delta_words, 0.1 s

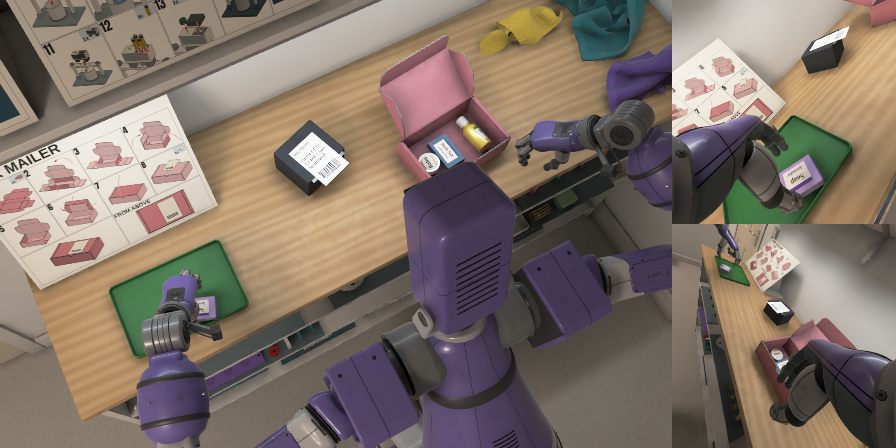R 427 1197 603, 0 100 0, -93 0 37, 31, tips 15 24 124, 23 70 125, 6 70 125, -10 40 67. L -278 1302 328, 0 100 0, 12 0 -99, 63, tips 15 -8 125, 24 -86 125, 6 -86 126, -10 -40 66. Base. Camera 1367, 1 93 36, 100 -1 0

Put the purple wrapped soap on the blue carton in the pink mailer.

R right 0 open 1t500500500m500500500r500500500 L down 25 tipaway 0 open 2t500501500i500499500m500499500r500500500 B500500500
